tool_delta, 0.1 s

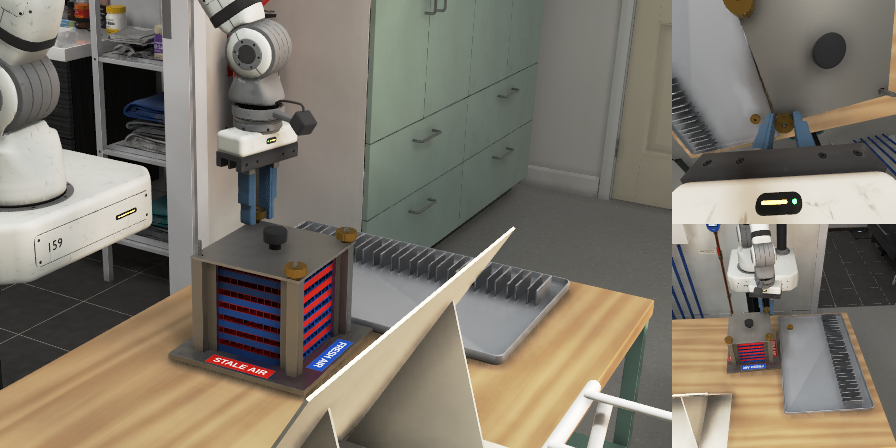R -94 484 1334, -1 100 0, -63 -1 -77, 26. Base. Camera 643, 1 35 94, 100 -3 0

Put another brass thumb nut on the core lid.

R499500501500500559496 B500500500
